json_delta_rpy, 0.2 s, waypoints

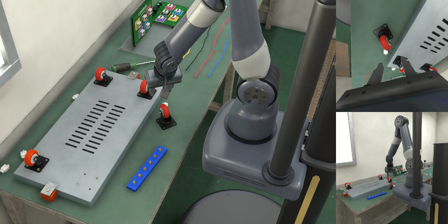R 380 -33 94, 24 -28 -93, 76 64 0, 51. Base. Camera -57 944 1049, 27 -66 -70, -92 -39 0

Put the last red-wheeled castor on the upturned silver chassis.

{"arm": {"position": {"x": -24.0, "y": 16.0, "z": -30.0}, "rotation": {"roll": -1.0, "pitch": -0.4, "yaw": 11.0}}, "base": {"forward": -0.2, "left": -0.3, "turn_left": 0.0}}
